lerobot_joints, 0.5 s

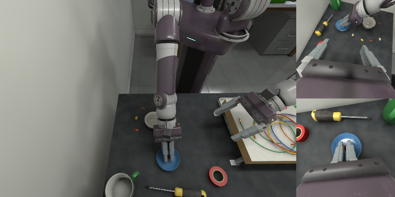R joints -44 91 -7 57 139 7 36, 529 292 828, 44 53 -72, 77 -64 0, 11. L joints 64 34 33 110 84 51 -5, 344 375 953, 67 -38 -64, -57 -81 -12, 94. Torso joints 780. Camera 680 338 1379, -43 -43 -80, -70 71 0
{"right_j1.pos": -44.3, "right_j2.pos": 91.1, "right_j3.pos": -6.5, "right_j4.pos": 56.9, "right_j5.pos": 139.3, "right_j6.pos": 6.5, "right_j7.pos": 36.2, "right_grip.pos": 12, "left_j1.pos": 63.7, "left_j2.pos": 33.9, "left_j3.pos": 32.8, "left_j4.pos": 109.6, "left_j5.pos": 83.9, "left_j6.pos": 50.7, "left_j7.pos": -4.5, "left_grip.pos": 100, "t1.pos": 779.6}

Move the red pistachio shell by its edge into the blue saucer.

{"right_j1.pos": -44.3, "right_j2.pos": 92.0, "right_j3.pos": -7.1, "right_j4.pos": 56.3, "right_j5.pos": 137.8, "right_j6.pos": 6.3, "right_j7.pos": 37.6, "right_grip.pos": 23, "left_j1.pos": 63.7, "left_j2.pos": 34.0, "left_j3.pos": 32.8, "left_j4.pos": 109.6, "left_j5.pos": 83.9, "left_j6.pos": 50.7, "left_j7.pos": -4.5, "left_grip.pos": 100, "t1.pos": 779.5}
